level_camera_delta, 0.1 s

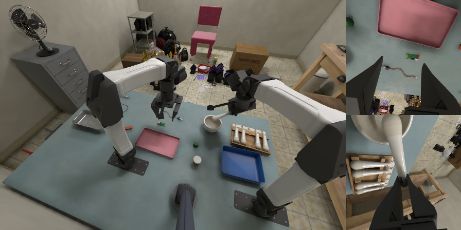R 293 495 425, 37 86 36, -21 -30 93, 14. L -38 486 385, -1 100 -2, -96 -1 28, 75. Camera 641, 0 77 64, 100 0 0

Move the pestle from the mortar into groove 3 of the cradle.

R521497499492492499490 L500500500500500500500
